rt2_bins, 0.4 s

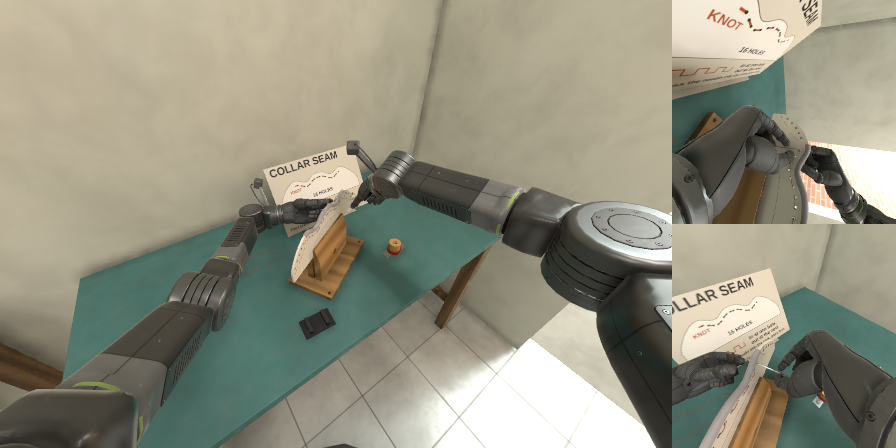R 673 113 184, 7 53 -84, 98 -20 -5, 0, tips 15 36 124, 16 57 126, 7 44 72, -10 40 64, -21 39 58. L 682 202 168, -2 -93 37, -84 22 50, 1, tips 15 -35 124, 16 -58 126, 6 -44 75, -10 -40 66, -21 -39 59. Base. Head 14 35. Camera 124 23 578, 73 20 -65, 25 -97 -2

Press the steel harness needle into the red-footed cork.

0 131 145 131 95 136 130 255 128 128 128 128 128 128 128 128 129 128 128 129 128 128 129 128 128 128 128 128 128 251 128 128 128 128 128 128 128 128 128 128 128 128 128 128 128 128 128 128 128 128
